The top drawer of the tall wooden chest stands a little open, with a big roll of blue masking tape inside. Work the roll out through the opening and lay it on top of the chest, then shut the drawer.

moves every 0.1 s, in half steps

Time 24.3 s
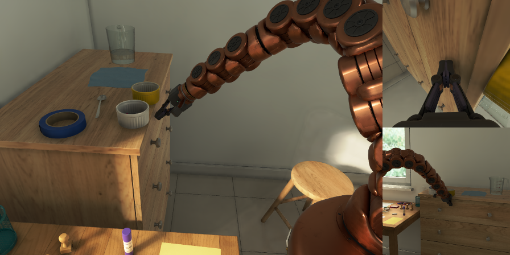C532 R477616456433571521428431504000e560532423

R502496501500502500510
R517488500499502497531
R547474497498500493500
R572460495496500488540
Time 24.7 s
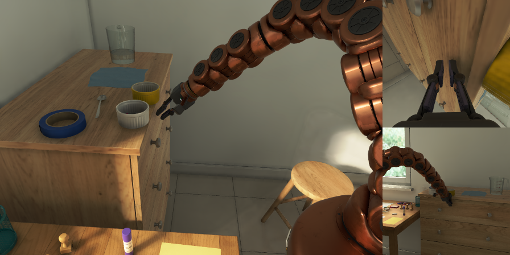C532 R481614456435573521426433505014e563528423

R577440497495500483540
R571426497492500480540
R564420499491500478540
R555424500493500477540
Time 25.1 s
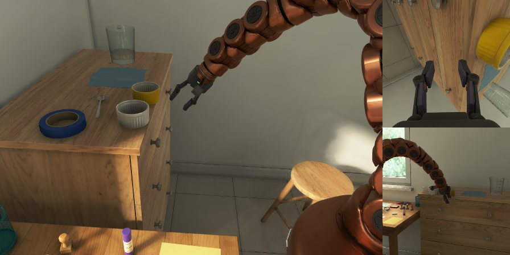C532 R497600455444581518418443507050e569511416

R539438499496500482540
R523460500496500488537
R513484500
hold
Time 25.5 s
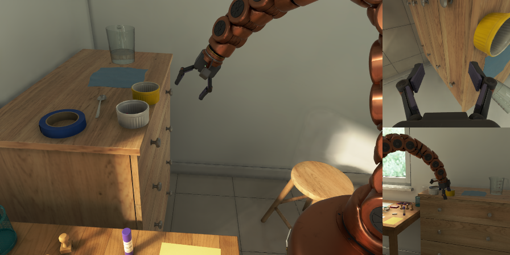C532 R502590455452586516414450509085e569503411

hold
hold
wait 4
R499500497
hold
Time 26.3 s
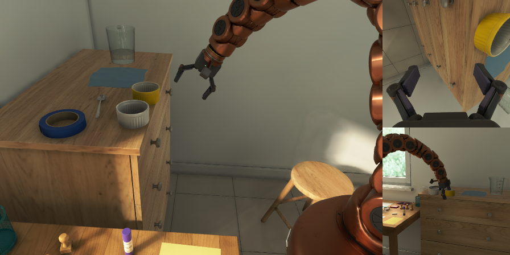C532 R502590455452587515413451509095e569503411

hold
hold
hold
hold
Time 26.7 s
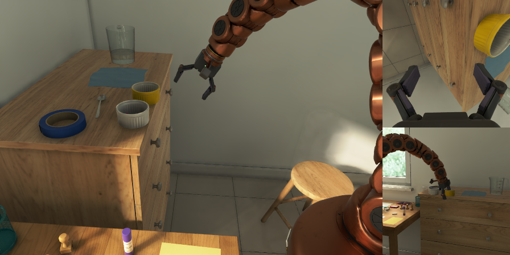C532 R502590455452587515413451509095e569502411

hold
hold
hold
hold
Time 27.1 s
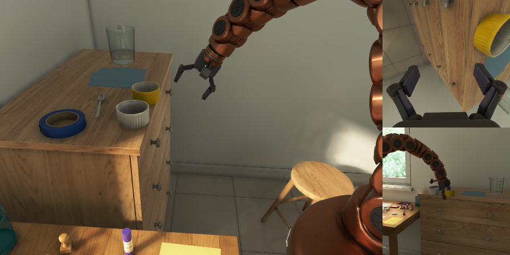C532 R502590455452587515413451509095e569502411

done
